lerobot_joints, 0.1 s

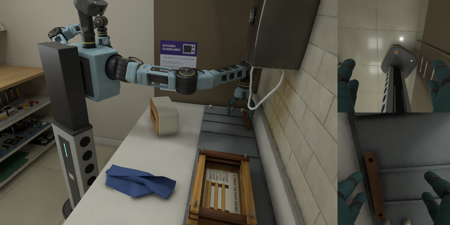R joints 73 75 -60 50 -102 97 41, 427 -654 76, 0 0 -100, -38 93 0, 92, tips 18 -55 131, 19 54 131, -19 54 131, -19 -54 131. L joints 128 75 -95 130 -62 107 -3, 322 260 222, 0 0 -100, 48 -88 0, 112, tips 19 66 131, 19 -66 131, -19 -66 131, -19 66 131. Torso joints 695. Base. Camera -579 -987 563, 71 55 -45, 62 -78 2
{"right_j1.pos": 72.5, "right_j2.pos": 74.6, "right_j3.pos": -60.2, "right_j4.pos": 49.9, "right_j5.pos": -101.7, "right_j6.pos": 96.7, "right_j7.pos": 41.1, "right_grip.pos": 83, "right_thumb_x.pos": 18.5, "right_thumb_y.pos": -54.7, "right_thumb_z.pos": 131.4, "right_index_x.pos": 18.6, "right_index_y.pos": 53.9, "right_index_z.pos": 131.2, "right_middle_x.pos": -18.6, "right_middle_y.pos": 54.2, "right_middle_z.pos": 131.2, "right_ring_x.pos": -18.6, "right_ring_y.pos": -54.2, "right_ring_z.pos": 131.3, "left_j1.pos": 127.6, "left_j2.pos": 74.8, "left_j3.pos": -95.5, "left_j4.pos": 129.7, "left_j5.pos": -61.8, "left_j6.pos": 106.9, "left_j7.pos": -2.7, "left_grip.pos": 100, "left_thumb_x.pos": 18.5, "left_thumb_y.pos": 66.1, "left_thumb_z.pos": 131.0, "left_index_x.pos": 18.6, "left_index_y.pos": -66.1, "left_index_z.pos": 131.1, "left_middle_x.pos": -18.6, "left_middle_y.pos": -66.1, "left_middle_z.pos": 131.1, "left_ring_x.pos": -18.6, "left_ring_y.pos": 66.1, "left_ring_z.pos": 131.0, "t1.pos": 694.8, "forward.pos": 0.0, "left.pos": 0.0, "turn_left.pos": 0.0}

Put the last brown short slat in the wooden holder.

{"right_j1.pos": 74.1, "right_j2.pos": 71.5, "right_j3.pos": -60.4, "right_j4.pos": 46.7, "right_j5.pos": -103.7, "right_j6.pos": 96.6, "right_j7.pos": 38.3, "right_grip.pos": 89, "right_thumb_x.pos": 18.5, "right_thumb_y.pos": -57.8, "right_thumb_z.pos": 131.4, "right_index_x.pos": 18.6, "right_index_y.pos": 57.6, "right_index_z.pos": 131.2, "right_middle_x.pos": -18.6, "right_middle_y.pos": 57.6, "right_middle_z.pos": 131.2, "right_ring_x.pos": -18.6, "right_ring_y.pos": -58.5, "right_ring_z.pos": 131.2, "left_j1.pos": 127.6, "left_j2.pos": 74.8, "left_j3.pos": -95.5, "left_j4.pos": 129.8, "left_j5.pos": -61.8, "left_j6.pos": 106.9, "left_j7.pos": -2.7, "left_grip.pos": 100, "left_thumb_x.pos": 18.5, "left_thumb_y.pos": 66.1, "left_thumb_z.pos": 131.0, "left_index_x.pos": 18.6, "left_index_y.pos": -66.1, "left_index_z.pos": 131.1, "left_middle_x.pos": -18.6, "left_middle_y.pos": -66.1, "left_middle_z.pos": 131.1, "left_ring_x.pos": -18.6, "left_ring_y.pos": 66.1, "left_ring_z.pos": 131.0, "t1.pos": 694.8, "forward.pos": 0.0, "left.pos": 0.0, "turn_left.pos": 0.0}
